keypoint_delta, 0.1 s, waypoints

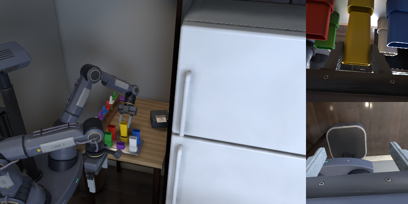R -182 783 685, 0 100 0, -21 0 -98, 110. L -146 988 1267, -18 71 -68, 97 2 -23, 45. Base. Camera 1114, 2 54 84, 100 -3 0

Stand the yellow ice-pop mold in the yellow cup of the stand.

R500500500500500501500500501 L500524500495500502504500501 B500500500
